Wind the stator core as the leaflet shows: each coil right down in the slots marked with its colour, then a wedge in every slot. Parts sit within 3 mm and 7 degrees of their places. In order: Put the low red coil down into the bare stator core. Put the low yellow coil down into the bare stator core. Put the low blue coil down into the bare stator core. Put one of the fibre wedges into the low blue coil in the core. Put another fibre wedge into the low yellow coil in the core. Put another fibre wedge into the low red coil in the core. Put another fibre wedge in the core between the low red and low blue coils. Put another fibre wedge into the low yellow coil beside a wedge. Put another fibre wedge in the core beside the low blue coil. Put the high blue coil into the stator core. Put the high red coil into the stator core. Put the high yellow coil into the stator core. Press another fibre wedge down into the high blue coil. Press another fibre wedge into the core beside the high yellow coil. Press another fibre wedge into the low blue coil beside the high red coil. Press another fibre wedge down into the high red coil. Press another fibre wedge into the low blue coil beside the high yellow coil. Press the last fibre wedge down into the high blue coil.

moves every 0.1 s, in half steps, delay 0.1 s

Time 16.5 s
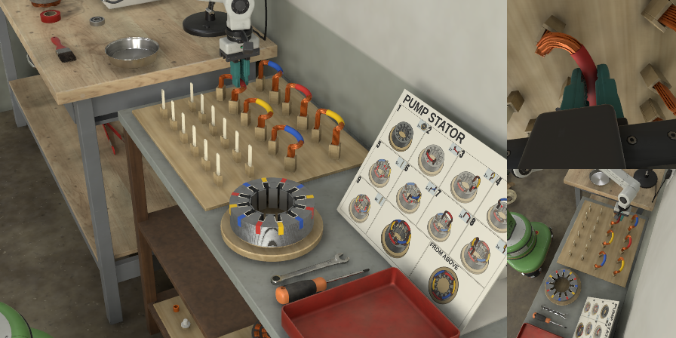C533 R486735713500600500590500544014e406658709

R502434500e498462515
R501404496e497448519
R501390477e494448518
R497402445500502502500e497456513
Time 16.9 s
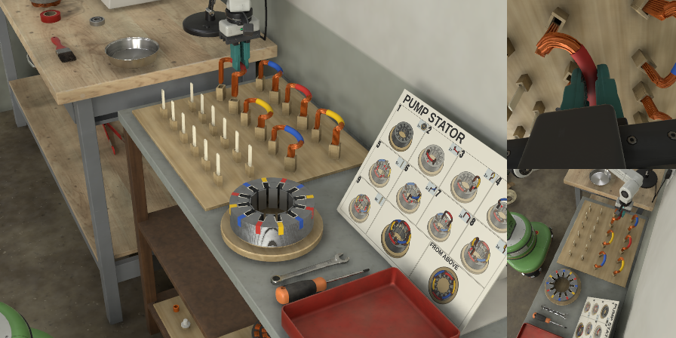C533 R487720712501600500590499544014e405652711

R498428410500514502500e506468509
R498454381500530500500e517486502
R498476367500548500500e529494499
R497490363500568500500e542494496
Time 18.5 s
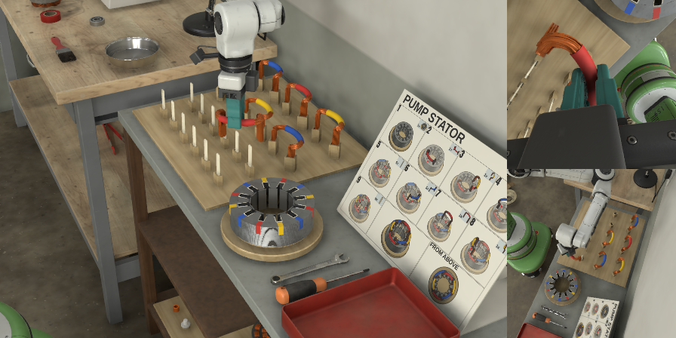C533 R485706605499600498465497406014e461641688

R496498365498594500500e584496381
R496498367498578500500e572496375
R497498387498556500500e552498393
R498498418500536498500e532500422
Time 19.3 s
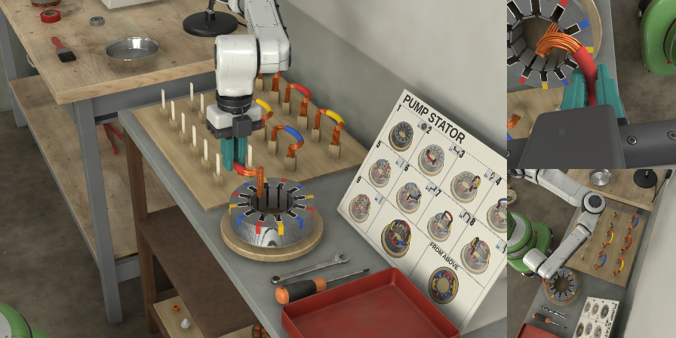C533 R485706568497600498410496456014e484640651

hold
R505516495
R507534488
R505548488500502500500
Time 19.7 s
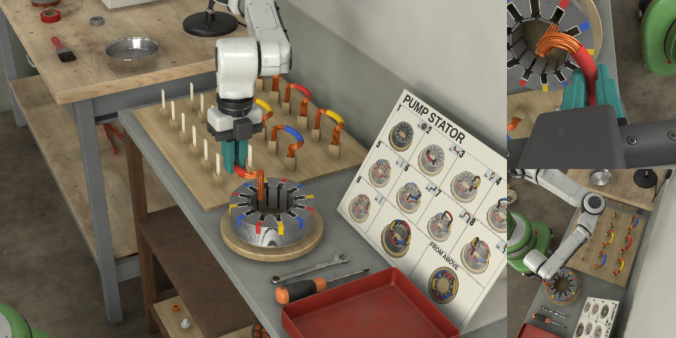C533 R485709567496600499410496457014e484641650

R503552495
R500550500
R500546500e496518499
R500550500
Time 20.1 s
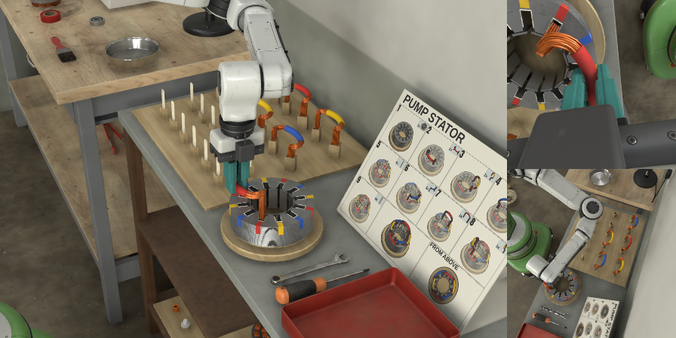C533 R486719566496600498410496457014e483647648

R500558500
R498552500
R498536500
R500516500
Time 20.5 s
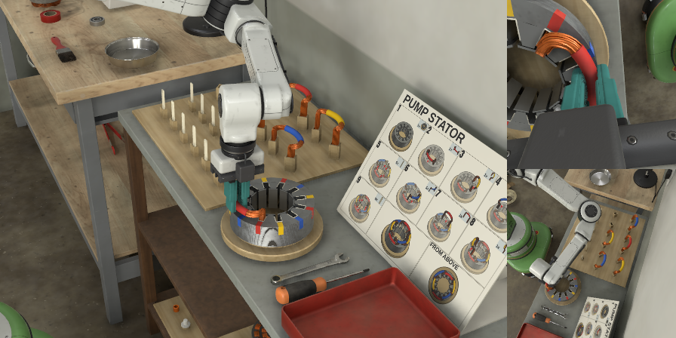C533 R486731566496600498410496457014e482653647

hold
hold
R500500500500500500514
hold
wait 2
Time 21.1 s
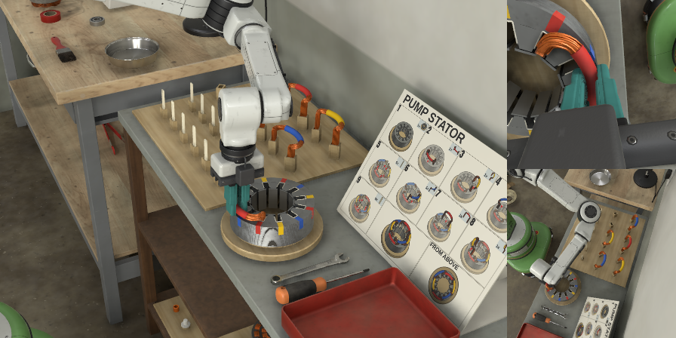C533 R486732566496600498410496457014e481654647

hold
hold
R500488502
R500468502
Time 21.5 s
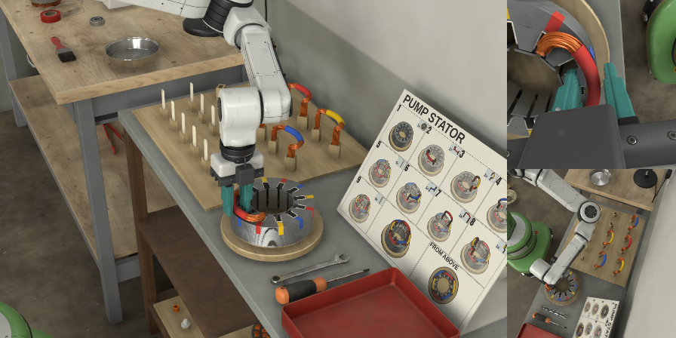C533 R485732566496600498410496457028e481654647

R501448514e505468521
R507438537e501458539
R513448571e487460573
R518472607500500500500e467470601
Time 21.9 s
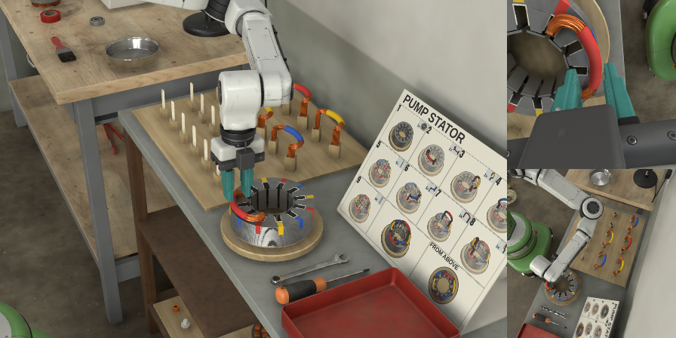C533 R486722570497600498410496457028e482648652

R519492629
R521504637
R521508635502500500500
R523510636501498498500e429480596
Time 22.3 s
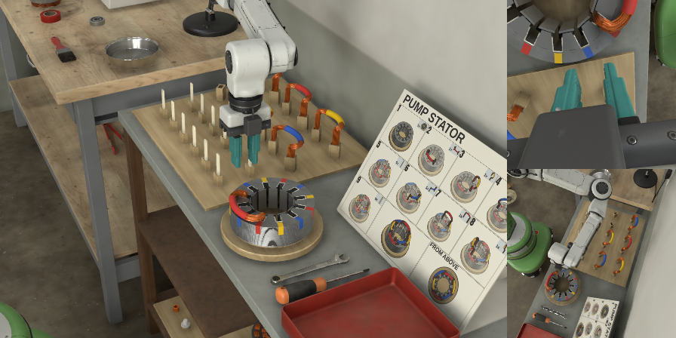C533 R490719595497600498410496457028e472644674

R523508636e425478588
R521508637e424478578
R521510637502500500500e426480568
R523510636
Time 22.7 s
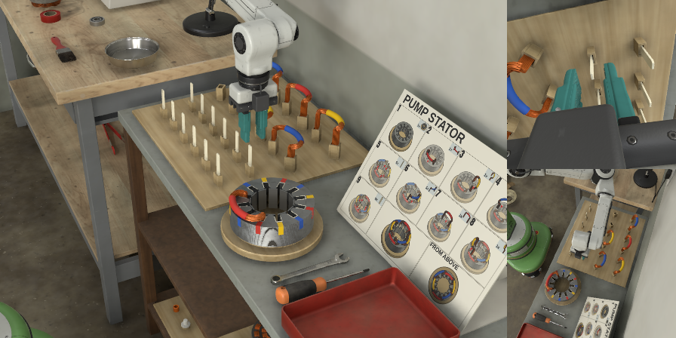C533 R495721624498600498410498457028e456640693

R523508636501500498500
R523508636
R523508634501498498500e444492532
R522510631e451492526
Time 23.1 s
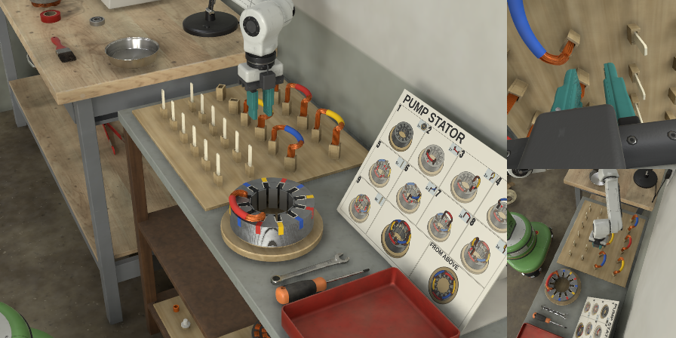C533 R499723652499600499410499457028e441638704

R517508613e467496516
R512506583
R508502548
R503500520
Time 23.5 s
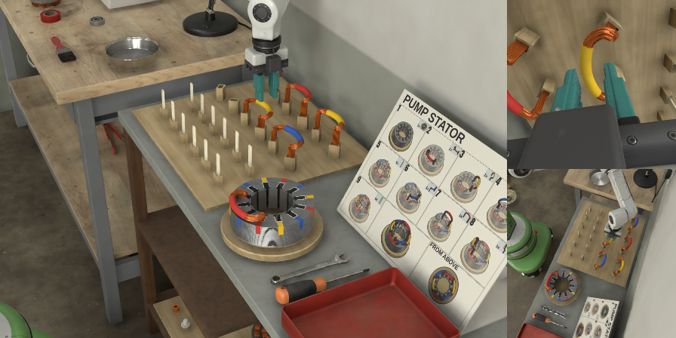C533 R503725676499600499410499456028e433637708

hold
hold
R500518498
R500536498
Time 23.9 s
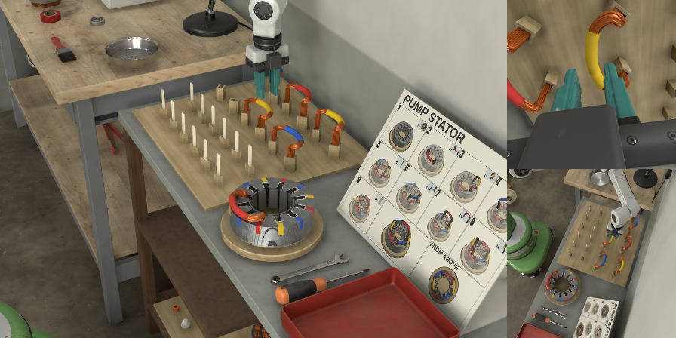C533 R504725679500600500410500456028e432637708

R499546496502502500500
R500542498
R500526498
hold
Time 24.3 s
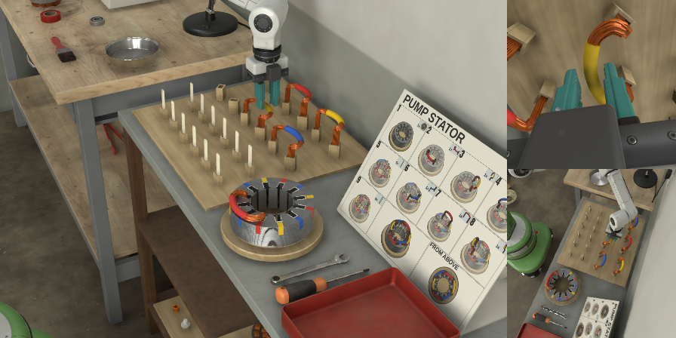C533 R504734678500600500410500457028e433642707

hold
R498500500500500500472
hold
hold
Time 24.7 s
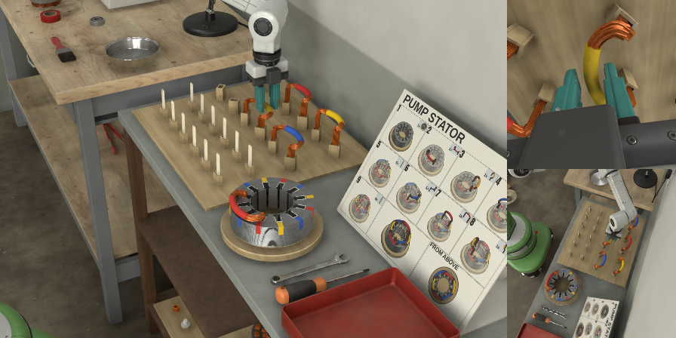C533 R503735678500600500410500457028e433643706

hold
hold
hold
hold
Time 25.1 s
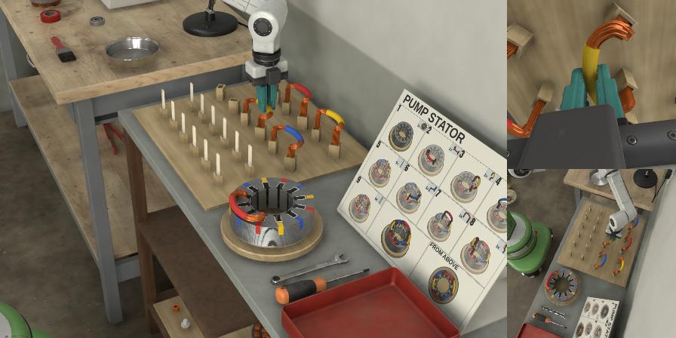C533 R503735678500600500410500457014e433643706

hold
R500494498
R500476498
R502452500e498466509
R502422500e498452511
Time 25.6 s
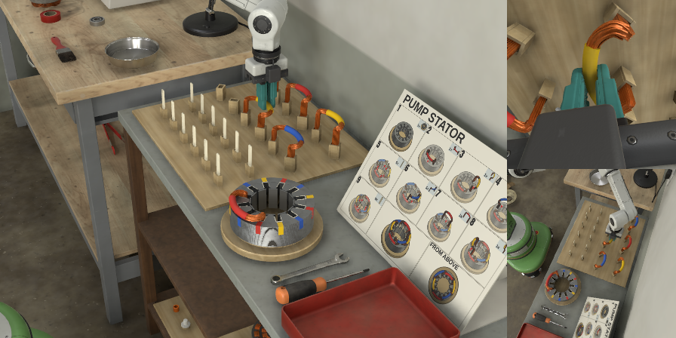C533 R503732678500600501410500457014e433642707

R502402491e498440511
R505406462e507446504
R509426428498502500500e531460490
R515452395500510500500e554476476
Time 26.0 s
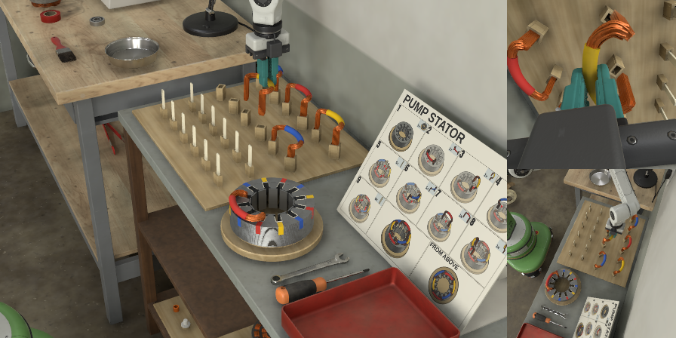C533 R504714673500600500410501457014e433631709

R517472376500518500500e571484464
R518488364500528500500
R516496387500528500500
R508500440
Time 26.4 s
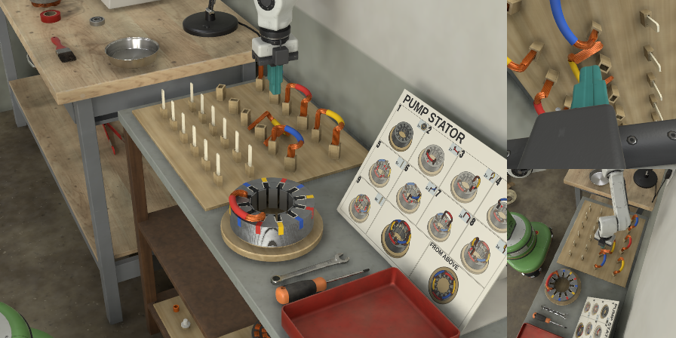C533 R508708647501600500404501471000e447628702

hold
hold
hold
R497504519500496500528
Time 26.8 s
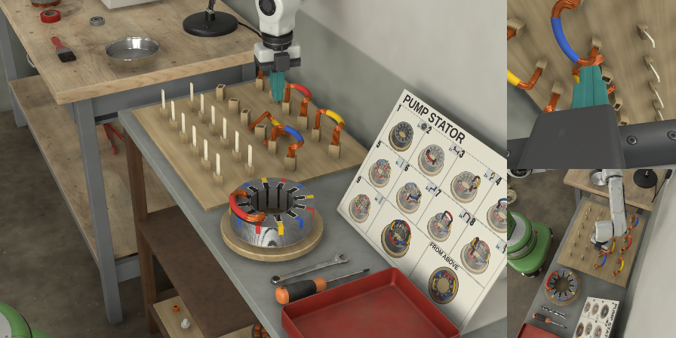C533 R509708643500600500403501474000e451628699

R493508545500492500500
R489514579500488500500
R486520602500484500500e441508535
R483524617500482500500e433504537
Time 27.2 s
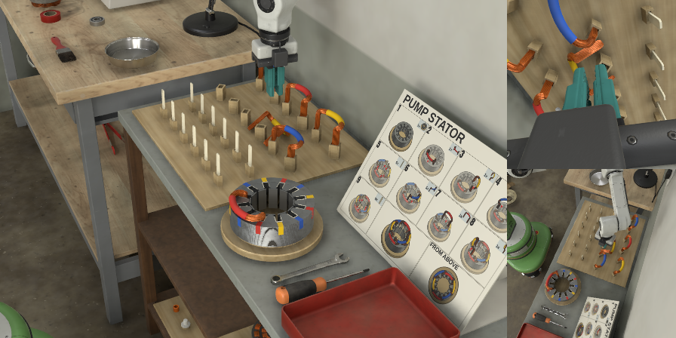C533 R507711655500600500405501468015e446630702

R485522615498484500500e439510529
R487516590498488500500e450506523
R490512558500490500500e472508511
R495506528e487504505
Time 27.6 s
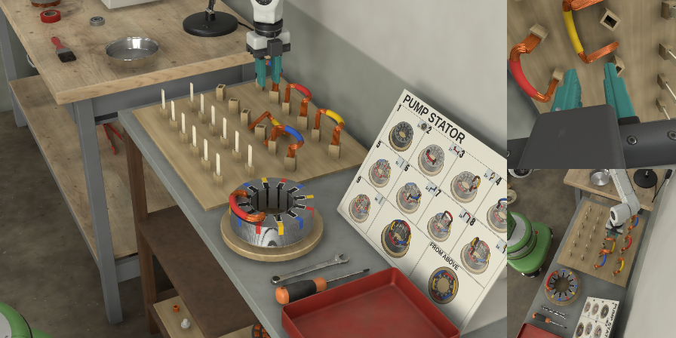C533 R504715676500600499409500458028e433631709

R499500511
hold
hold
hold
R509520496500498500500
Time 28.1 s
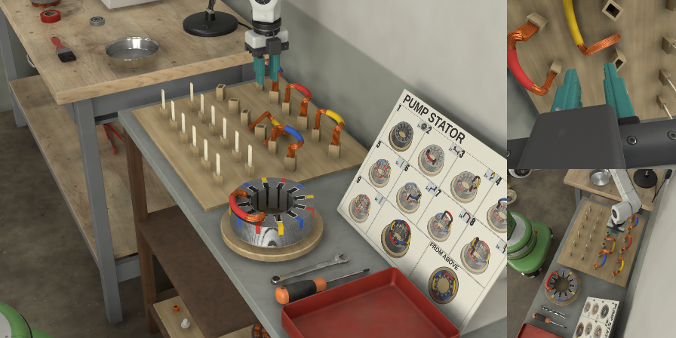C533 R503715678500600500410500457028e431632709

R520542491500496500500
R531572484500496500500
R538588480500496500500e549556465
R535582481500496500500e543548467
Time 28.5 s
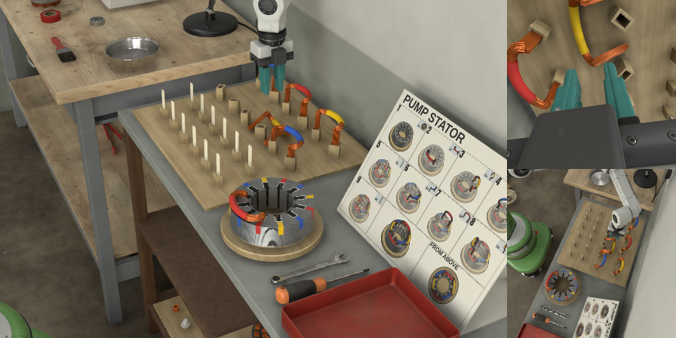C533 R507724677500600500411500455028e436638707

R526558488
R511528495
hold
hold
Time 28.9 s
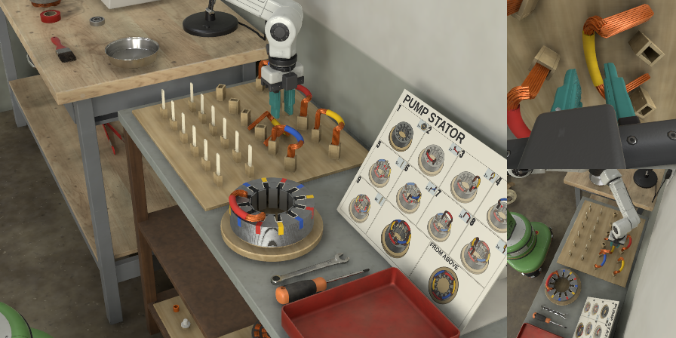C533 R513737674500600500412500453028e442645701

R500500500500498500500
hold
R500506498
R500518498
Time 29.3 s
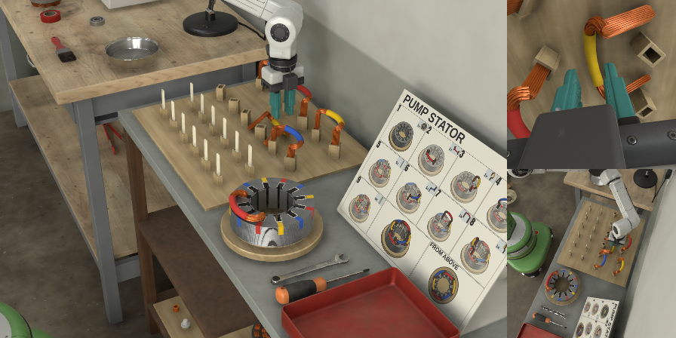C533 R513737674500600500412500453028e442646701

R500532498
R500538500
R502538500
R502536500
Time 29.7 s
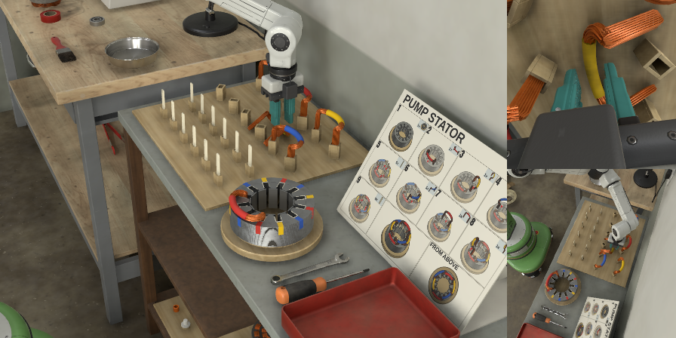C533 R513744674500600500412500453028e443649700

R500526498
hold
hold
hold
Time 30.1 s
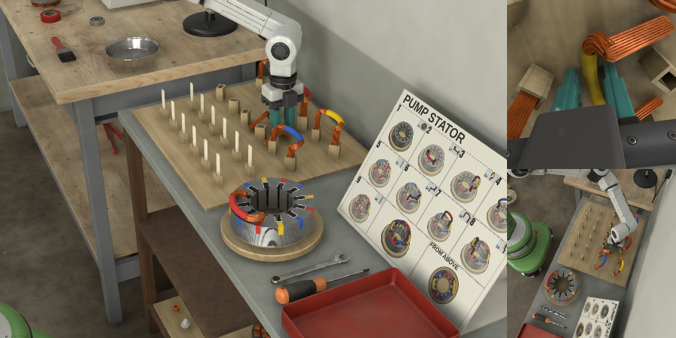C533 R513748673500600500412500453028e443653698

R500498502500500500472
hold
R500500500
hold
hold
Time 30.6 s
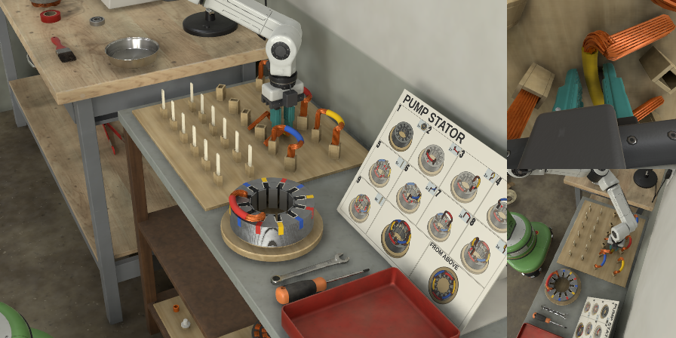C533 R513748674500600500412500453021e443653698

hold
hold
hold
R500486500
R500466500e500474510
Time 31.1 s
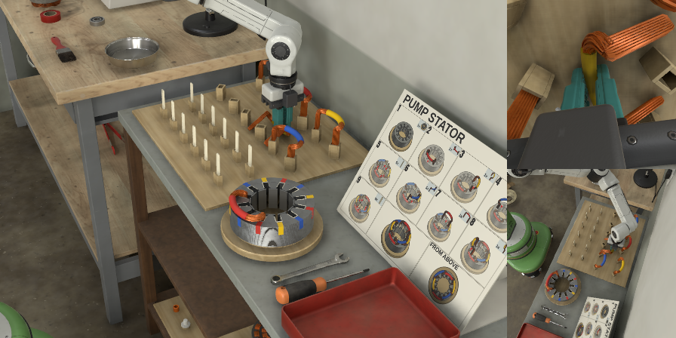C533 R513748674500600500412500453014e443653698

R500444500
R498430500502500500500
R499430502507502488500
R499442506517502467500
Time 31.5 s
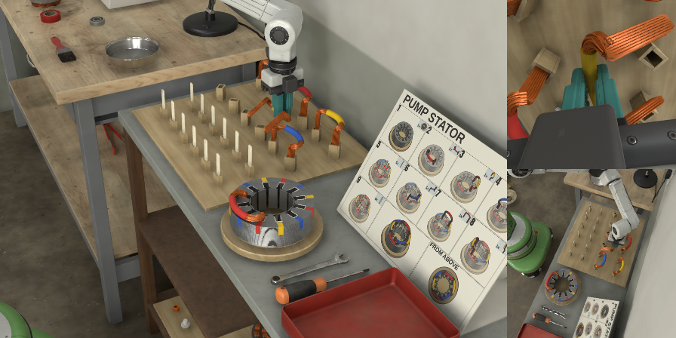C533 R513736674502600501412502453014e442647701

R494456510523502451500e449448537
R490464509527504444500e448452533
R485470508529504441500e445480526
R482474509528504439500
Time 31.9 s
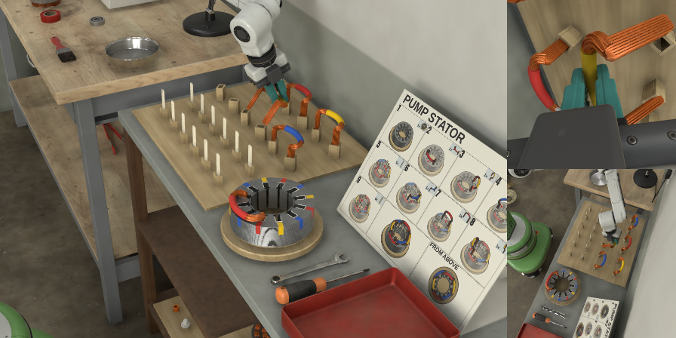C533 R512728676536591518418540459014e433636708

R482476509528502439500
R479478507527502442500
R475482506523502449500
R473486507517500461500
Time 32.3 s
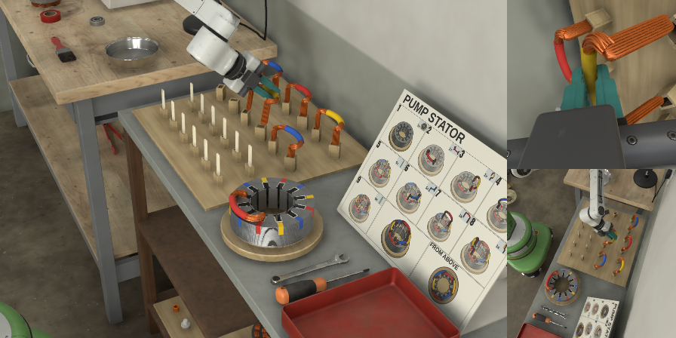C533 R507723677570564532443577472014e416645711

R483492504511500479500
hold
hold
hold
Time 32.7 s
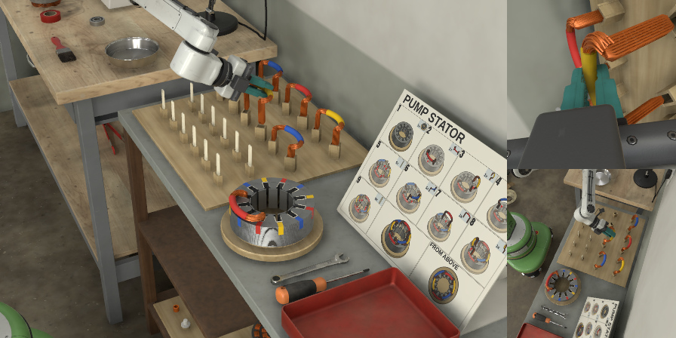C533 R504722678578552535454586477014e405653711

R500498500
hold
R498500500
R494502501501496504500
R492504502504494507500
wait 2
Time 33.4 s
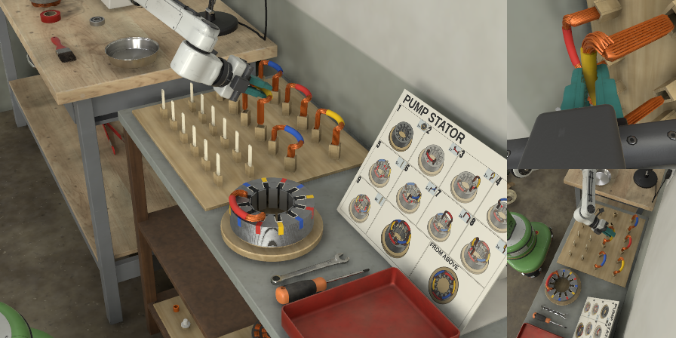C533 R504722678576553538452585477014e406654710

hold
hold
R500502500
R500508500
R500510500
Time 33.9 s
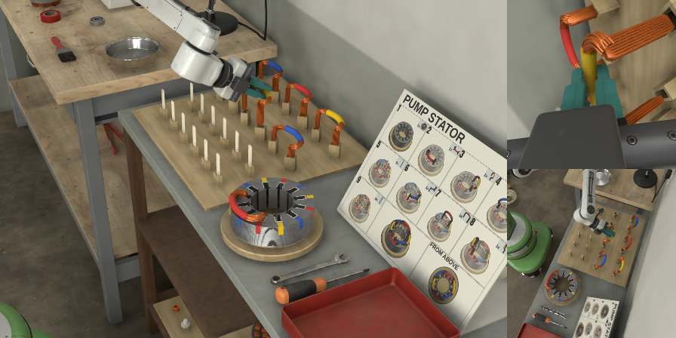C533 R504723678575553538451584478014e407654710

R500510500
R500510500
R498512499
R498512499
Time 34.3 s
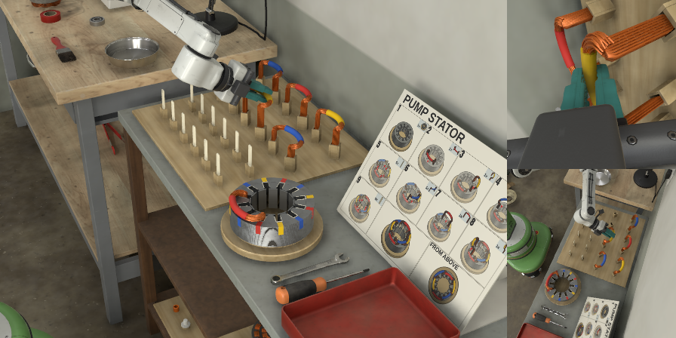C533 R504725678576553538452585478014e407655710

R498512500
R498510500
R498510500
R498510500
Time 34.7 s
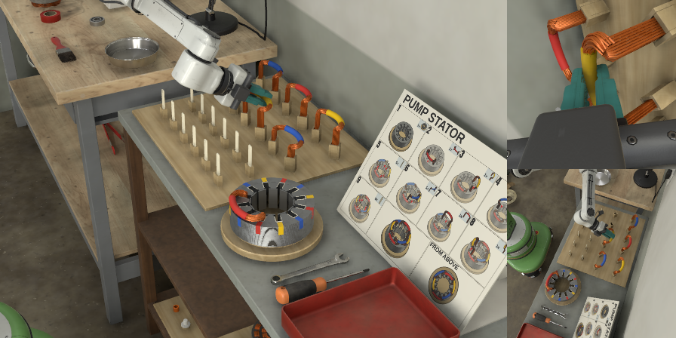C533 R504728678576553538452585478014e407657709

R498512500
R498512499
R498510499
R498510500
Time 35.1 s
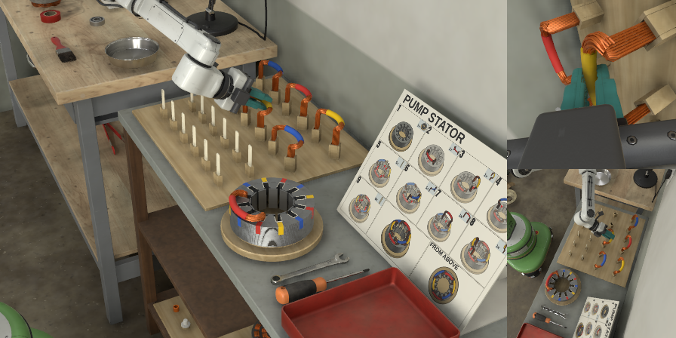C533 R504731678576553538452585478014e407659708

R498510500
R498508500
hold
hold
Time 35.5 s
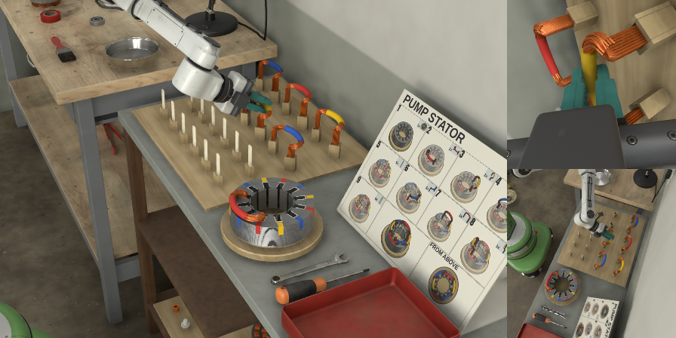C533 R504733678576553538452585478014e406660708

R498498499500498502515
Re505496503
hold
R500500500
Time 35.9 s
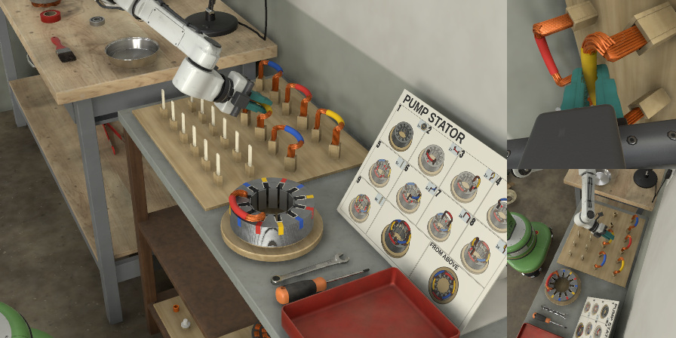C533 R504733678575554539451584478014e407660708

R500500500500500500500
hold
hold
R493492496
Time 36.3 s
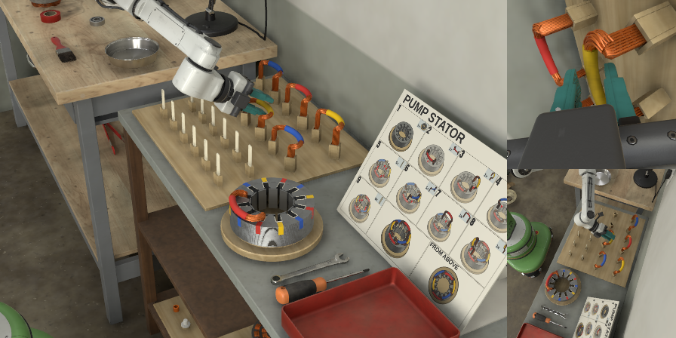C533 R504733678575553539451584478029e407660708

R482482492498500500500
R484480494493500512500
R495484497485500530500
R504488501478500546500
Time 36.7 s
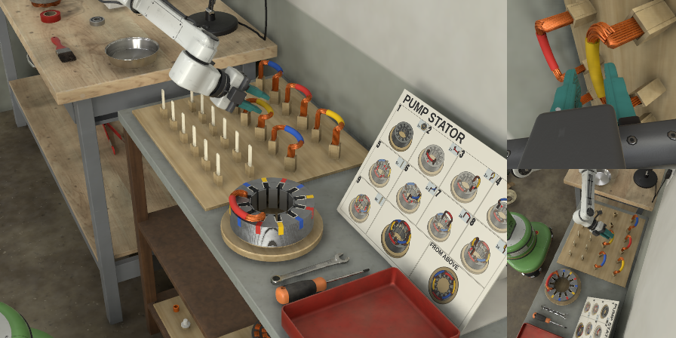C533 R501730677572559536446580475029e406657709

R505492503474500554500e578392516
R507492502472500554500e573404505
R506492501471500557500e550450496
R506490501470500561500e531496492
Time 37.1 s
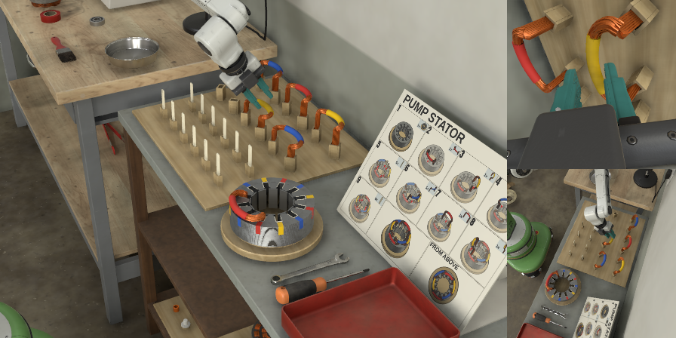C533 R502728678544587524422550463029e420638712

R506488499467500560500e531532484
R508486500470500553500e537526483
R508486500477502541500
R506490501489500521500
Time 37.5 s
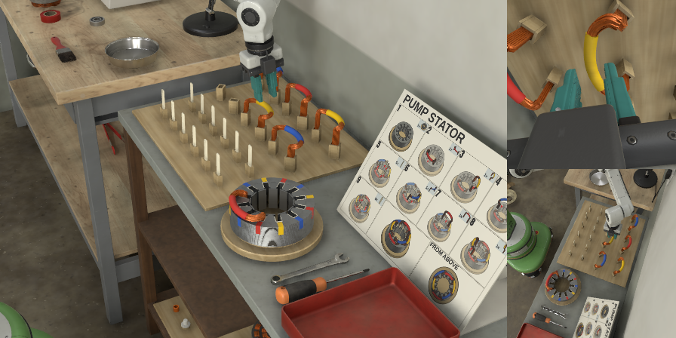C533 R503726678506600503410507456029e427640709

R502496500496500507500
hold
hold
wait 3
R498500500
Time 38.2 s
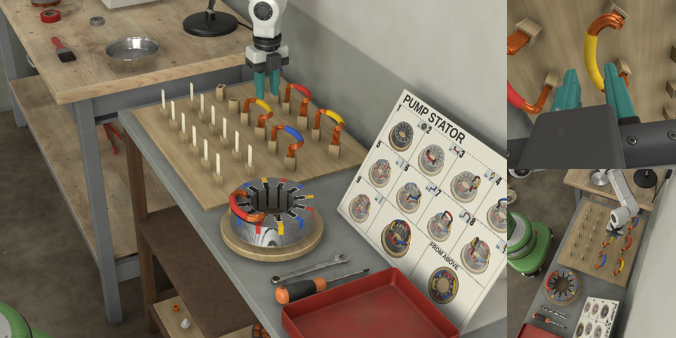C533 R504725678500600500410500457029e431641708

hold
hold
R500502500
R500518500
R500534500
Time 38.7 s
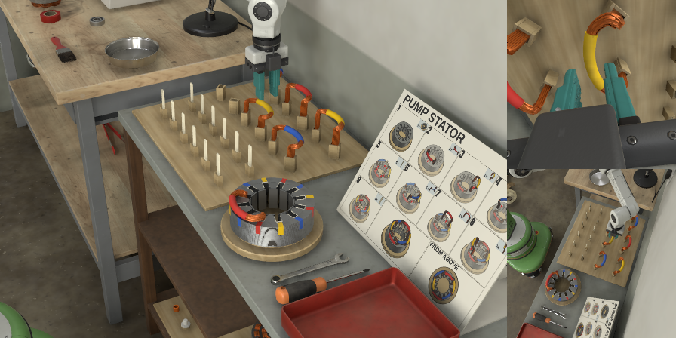C533 R503726678500600500410500457029e431641708

R500544500
R500542502
R500526502
hold
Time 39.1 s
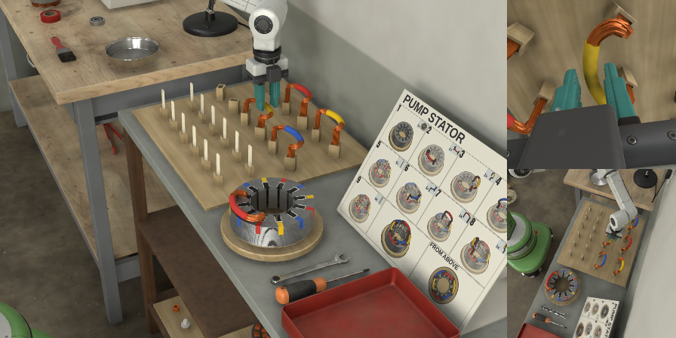C533 R503734679500600500410500457029e431646706

hold
hold
R500500500502500500471
hold
R500498500500500500500
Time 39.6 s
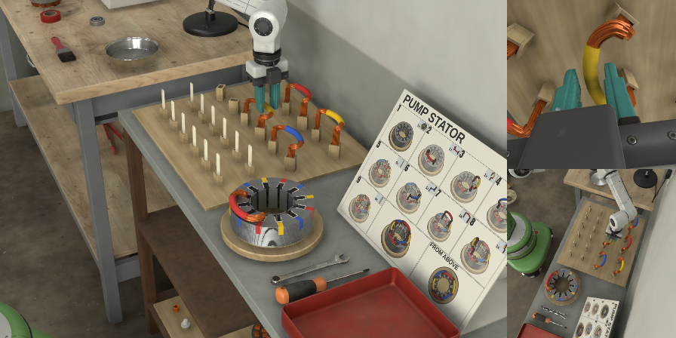C533 R504735678500600500410500457029e432647706

R500498500
hold
hold
hold
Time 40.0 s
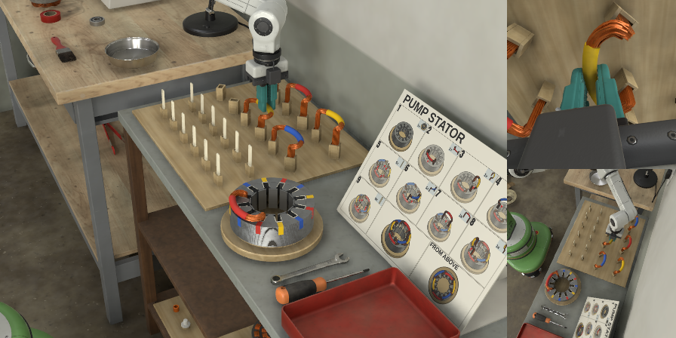C533 R503735678500600500410500457014e432647706

hold
R500488500
R500466500
R500436500e498460511
R501408498e496440516
